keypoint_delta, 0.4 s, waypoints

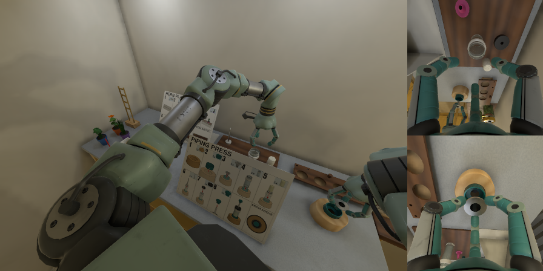R 526 552 248, 0 100 0, -80 0 -60, 41, tips 0 -28 147, 25 15 147, -26 14 146. L 271 467 513, 5 100 -6, -2 6 100, 68, tips 0 42 147, 36 -21 147, -36 -21 147. Base. Head 44 40. Camera 672, 0 65 76, 100 0 0

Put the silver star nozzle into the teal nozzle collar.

R498503501490499491513500508t500503499i497498500m503498499 L500553499482497508496506518t500499500i500500500m500500500 B500500500
